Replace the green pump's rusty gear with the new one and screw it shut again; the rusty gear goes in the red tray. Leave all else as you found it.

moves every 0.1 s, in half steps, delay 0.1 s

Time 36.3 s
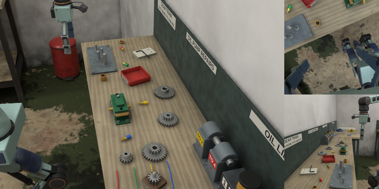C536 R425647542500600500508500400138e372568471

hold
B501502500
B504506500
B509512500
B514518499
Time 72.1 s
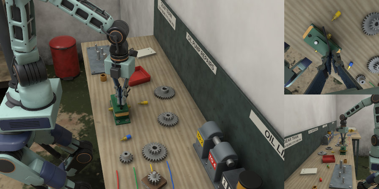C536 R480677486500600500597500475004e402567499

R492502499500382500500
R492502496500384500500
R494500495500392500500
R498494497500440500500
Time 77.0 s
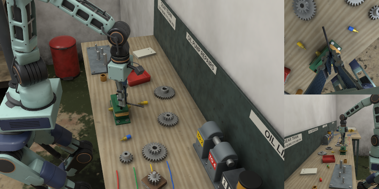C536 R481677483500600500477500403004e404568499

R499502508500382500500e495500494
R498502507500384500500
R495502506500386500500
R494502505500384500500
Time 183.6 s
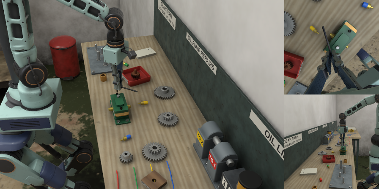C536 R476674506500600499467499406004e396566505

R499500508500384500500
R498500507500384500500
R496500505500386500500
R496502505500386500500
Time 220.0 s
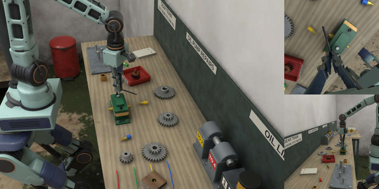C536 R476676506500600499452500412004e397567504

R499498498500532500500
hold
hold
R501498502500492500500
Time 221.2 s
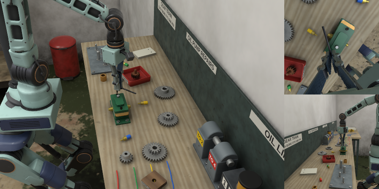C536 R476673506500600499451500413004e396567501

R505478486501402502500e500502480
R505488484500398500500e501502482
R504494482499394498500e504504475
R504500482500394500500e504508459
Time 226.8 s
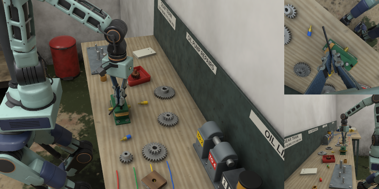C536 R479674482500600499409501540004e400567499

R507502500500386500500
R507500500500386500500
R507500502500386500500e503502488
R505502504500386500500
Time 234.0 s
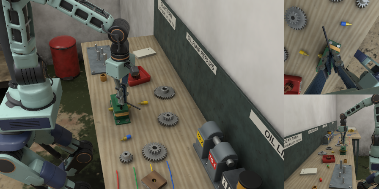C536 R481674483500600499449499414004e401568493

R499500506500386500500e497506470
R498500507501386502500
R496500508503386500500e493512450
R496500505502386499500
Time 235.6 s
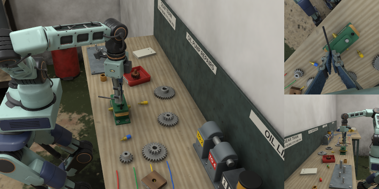C536 R477674484500600500517500599004e403599439

R499510498500478500500
hold
R500502500
hold
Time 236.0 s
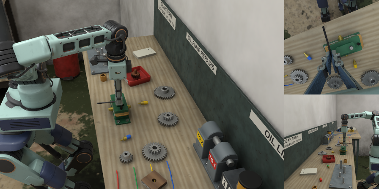C536 R477676484500600500487500599004e404604436

hold
R501502504500550500500
R500502507500598500500e484448539
R503500508500614500500
R506500508500616500500
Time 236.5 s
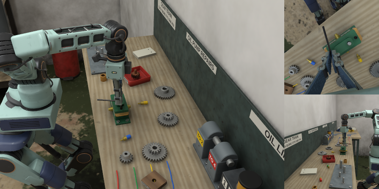C536 R477676484500600499524501597004e402598440

R508502507500616500500
R506502505500616500500
R508502504500616500500
R508500504498616501500
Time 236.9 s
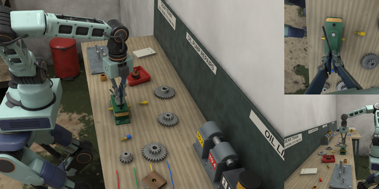C536 R478676486500600500590500543004e400584455

R508500501498616501500
R507500500499616498500
R506500498499616498500
R506500498498616501500
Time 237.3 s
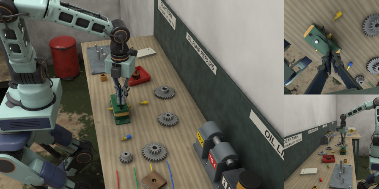C536 R480676485500600500590500457004e400574472

R505500496498614501500
R504500495498616501500
R501500494500616500500
R501500494500614500500
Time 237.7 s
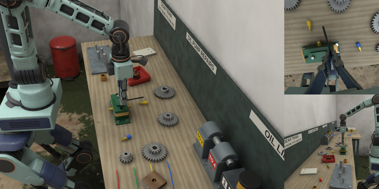C536 R481676484500600500523500403004e401570486

R498500494498616501500
R496500495498614501500
R495500496500616500500
R493500498500616500500e499496526
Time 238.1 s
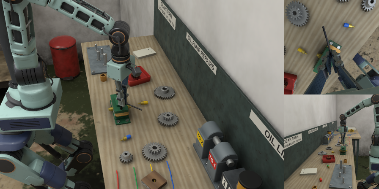C536 R481676482500600499440499420004e402568492

R493500500500614500500
R494500502500616500500
R492500503500616500500
R494500505501606502500
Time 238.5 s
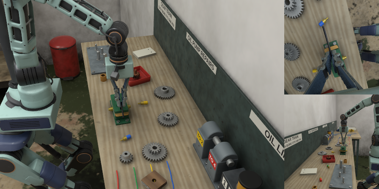C536 R479676482500600499400500497004e401568497

R498492504501560502500
R502486503502502499500
R503490500500446500500
R504498499500404500500
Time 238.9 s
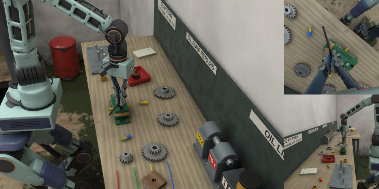C536 R479674482500600499409500541004e401567499

R506502498501388502500
R506502501500384500500e503502480
R507500502500384500500
R506500505500386500500e501504482
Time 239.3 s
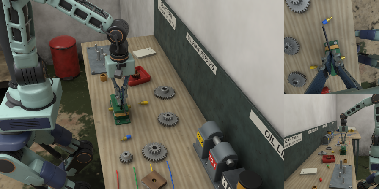C536 R480674482500600499407500463004e401568495

R505500504500386500500e500504480
R503500508500386500500
R500500507500384500500e496506465
R499500506501384502500
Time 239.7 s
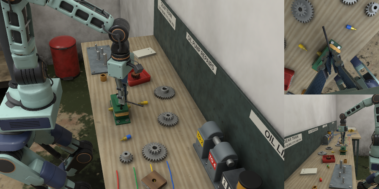C536 R481674483500600499468499405004e401569489

R498500507501386502500e495514446
R498500507502388499500
R496500508502386499500
R495500504500386500500
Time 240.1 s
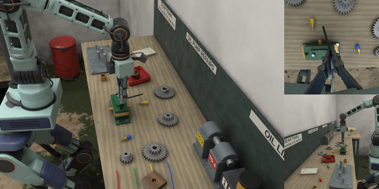C536 R481674485500600500553500415004e400572478

R494502502500384500500
R492502503500386500500
R493500500501388502500
R493500500501386502500
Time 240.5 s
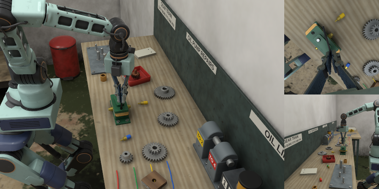C536 R480674486500600500599500487004e399580460

R493500498500386500500
R494500495500386500500
R495502494500386500500
R495502494500386500500
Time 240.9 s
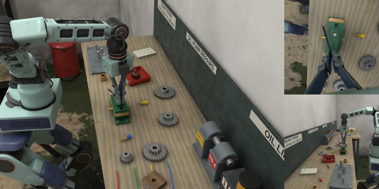C536 R478674485500600500574500567004e401592445

R495500494500386500500e522568449
R498502494501394502500
R501508494501434502500
R500510497500476500500
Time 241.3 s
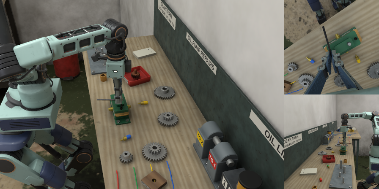C536 R477674484500600500498500600004e406607434

R498506501
hold
hold
R501500504500550500500
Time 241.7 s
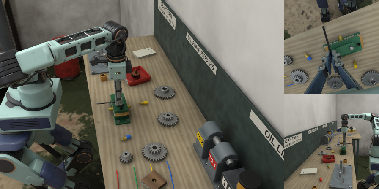C536 R477676484500600500487500599004e406609433

R500500507500598500500e484446535
R503500508498614501500
R505502506500614500500
R505502506499616498500
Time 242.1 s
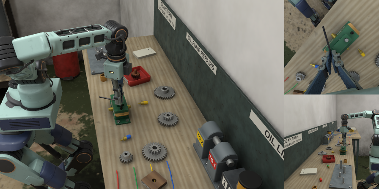C536 R477676485499600500544500590004e403599439

R506502505499616498500e486440561
R508502504498616501500e494446565
R508500501500614500500
R508500501499616498500
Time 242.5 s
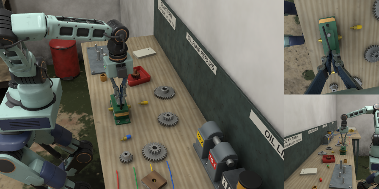C536 R479676486500600500597500522004e401586452

R507500500499616498500
R508500497498616501500
R506498495498614501500
R505500496497616500500
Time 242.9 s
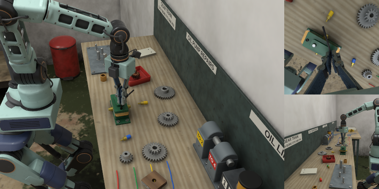C536 R480676485500600500579500439004e400575470

R504500495497616500500
R501500494500616500500
R500500493500614500500
R498500494499614498500
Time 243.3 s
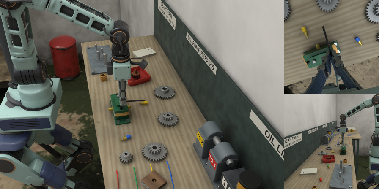C536 R481676484500600500502500400004e401570485

R496500495498616501500
R495500496500616500500
R493500498500614500500
R493500500500616500500e501496522
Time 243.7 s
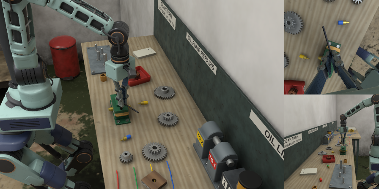C536 R480676482500600499424500435004e401568492

R493500500501616502500
R492500503500616500500
R494498505500606500500
R498492504500558500500
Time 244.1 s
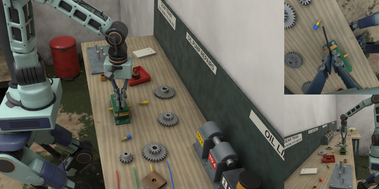C536 R479676482500600499402500519004e401568497

R501486502503502500500
R503490500501446502500e501500502
R504498499500404500500e504502492
R507500500500386500500e504502485
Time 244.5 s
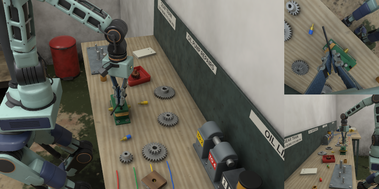C536 R479674482500600499404500527004e401567498

R507500500501388502500
R507502502501386502500e505504484
R505502504502386499500
R505500506502386499500
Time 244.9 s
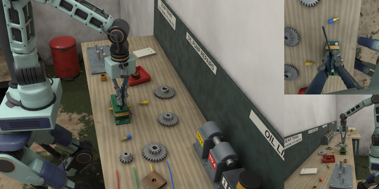C536 R480674482500600499417499444004e402568494

R504500505500386500500
R503500508500384500500e498504477
R500500507500386500500e496504478
R498500507500386500500
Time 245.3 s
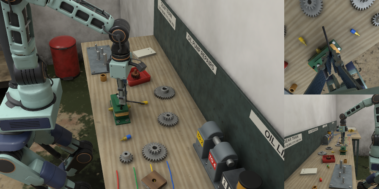C536 R481674484500600500490500400004e401569490

R496500505502386499500
R495500506502384499500
R495500506500386500500
R494500505500388500500
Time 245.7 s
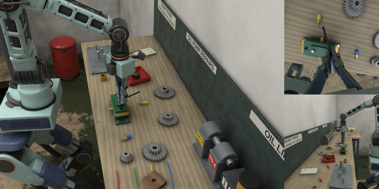C536 R481674485500600500571500429004e399572479

R494500502500388500500
R492500499500384500500
R492502499501384502500
R493502498501386502500
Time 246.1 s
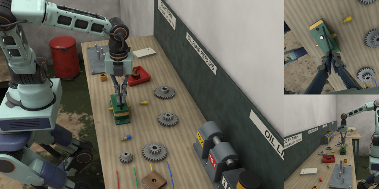C536 R479674486500600500600500508004e399580461

R495500496500388500500
R494500495500386500500
R495502494500386500500
R498502494500386500500
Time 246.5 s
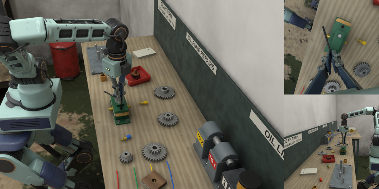C536 R478674485500600500557500582004e401592445

R498502494500394500500
R499506496501434502500
R500510497
R500506500500498500500
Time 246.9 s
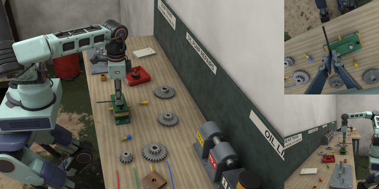C536 R477675484500600500489500599004e404604436

hold
hold
hold
R501500504500546500500
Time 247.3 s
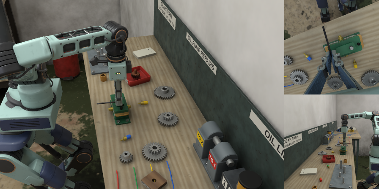C536 R477676484500600500488500599004e404604435

R500500507500594500500
R503500508498610501500e484440549
R503502508498610501500e487442552
R505502506500610500500
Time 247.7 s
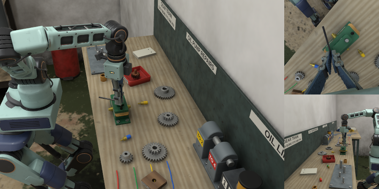C536 R477676485499600500542500591004e402595443

R506502505499610498500
R506502505500610500500
R507502502498612501500
R508502501498610501500
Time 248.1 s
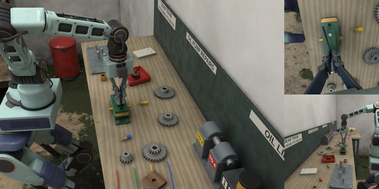C536 R479676486500600500596500529004e399582457

R507500500498610501500
R506500498499612498500
R506500498499610498500
R505500496498610501500
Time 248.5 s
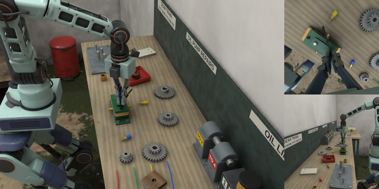C536 R480676485500600500585500447004e400573474

R505500496498610501500
R502500496498608501500
R501500494500610500500
R498500494500610500500
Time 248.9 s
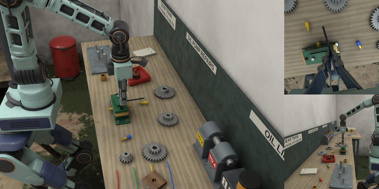C536 R481676484500600500518500402004e401570486

R498500494500610500500
R496500495498610501500
R495500496498610501500e502496523
R494500499500610500500
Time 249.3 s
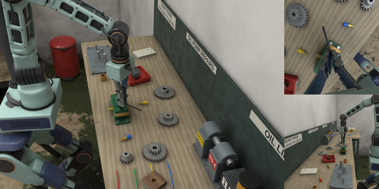C536 R481676482500600499438500422004e402568492

R493500500500606500500
R494500502501590502500
R496500501501570502500
R497500502500538500500
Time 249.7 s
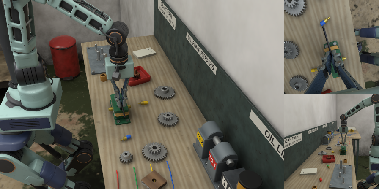C536 R479676482500600499401500488004e402568496

R500500503
hold
R501500502503498500500
hold
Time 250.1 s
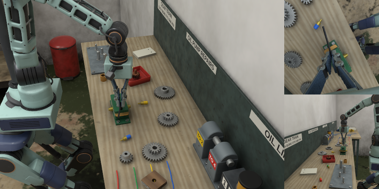C536 R479676482500600498400500506004e401568496

hold
R498500504500524500500
R498500504500546500500
R498500504500532500500
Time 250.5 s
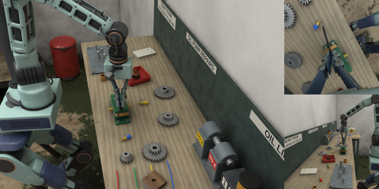C536 R479676482500600499401500513004e401568496

R500500503502510499500
hold
hold
R500500503501524502500
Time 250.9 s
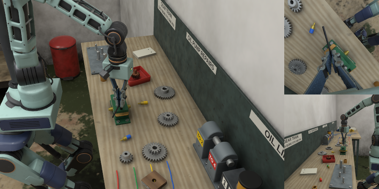C536 R479676482500600499404501528004e401568497

R498500504501544502500
R500500503502532499500
R500500503
hold
